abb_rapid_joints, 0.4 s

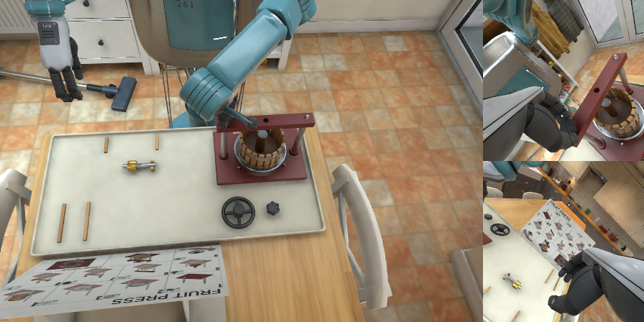R joints 103 69 -75 131 75 -88 61, 423 -269 289, 0 0 -100, 100 0 0, 39, tips 15 20 124, 22 74 126, 4 73 125. L joints 107 -9 -116 40 136 -115 -151, 460 41 207, 0 0 -100, 95 -30 0, 27, tips 15 -24 124, 22 -65 125, 4 -65 125. Torso joints 377. Base. Camera 932 -12 860, -47 10 -88, 10 99 6
T_ROB_R: MoveAbsJ [102.7,69.0,-74.8,130.8,74.6,-87.7,60.9], vmax, fine, tool0;
T_ROB_R: g_MoveTo 38.7;
T_ROB_R: Set_thumb [15.3,20.0,124.0];
T_ROB_R: Set_index [21.5,74.0,125.6];
T_ROB_R: Set_middle [4.4,73.5,125.2];
T_ROB_L: MoveAbsJ [106.5,-8.6,-116.0,40.3,136.2,-115.2,-150.8], vmax, fine, tool0;
T_ROB_L: g_MoveTo 26.6;
T_ROB_L: Set_thumb [15.0,-23.5,124.4];
T_ROB_L: Set_index [21.5,-64.9,125.1];
T_ROB_L: Set_middle [4.1,-65.3,125.3];
Set_torso [377.2];
Set_base [0.0,0.0,0.0];

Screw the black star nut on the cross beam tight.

T_ROB_R: MoveAbsJ [102.6,68.9,-74.9,130.8,74.5,-87.7,61.0], vmax, fine, tool0;
T_ROB_R: g_MoveTo 39.1;
T_ROB_R: Set_thumb [15.3,19.5,124.0];
T_ROB_R: Set_index [21.5,74.2,125.6];
T_ROB_R: Set_middle [4.5,73.4,125.2];
T_ROB_L: MoveAbsJ [104.3,-5.1,-109.7,41.6,135.0,-113.6,-139.4], vmax, fine, tool0;
T_ROB_L: g_MoveTo 30.0;
T_ROB_L: Set_thumb [14.7,-22.2,124.4];
T_ROB_L: Set_index [21.4,-67.2,125.3];
T_ROB_L: Set_middle [3.9,-67.5,125.5];
